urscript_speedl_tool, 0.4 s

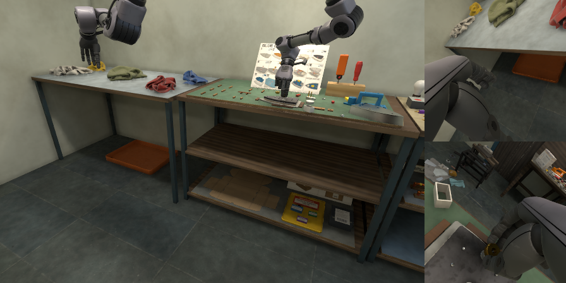R 369 293 1174, 0 100 0, -38 0 -93, 17, tips 15 31 124, 22 62 125, 5 63 125, -12 43 56, -28 40 51. L -544 156 1167, 0 100 0, 47 0 -88, 96, tips 15 12 123, 26 -105 124, 5 -106 125, -16 -106 122, -40 -102 103. Base. Camera 1141, 0 43 90, 100 -1 0

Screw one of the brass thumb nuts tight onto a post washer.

speedl(in_tool([0.001, 0.000, 0.022, 0.00, 0.00, 0.00]), a=5) # right
rq_move(249) # right
set_thumb([0.000, 0.000, 0.000]) # right
set_index([0.000, 0.000, 0.000]) # right
set_middle([0.000, 0.000, 0.000]) # right
set_ring([0.000, 0.000, 0.000]) # right
set_little([0.000, 0.000, 0.000]) # right
speedl(in_tool([0.000, 0.000, 0.000, 0.00, 0.00, 0.00]), a=5) # left
rq_move(0) # left
set_thumb([0.000, 0.000, 0.000]) # left
set_index([0.000, 0.000, 0.000]) # left
set_middle([0.000, 0.000, 0.000]) # left
set_ring([0.000, 0.000, 0.000]) # left
set_little([0.000, 0.000, 0.000]) # left
set_base([0.000, 0.000, 0.000])
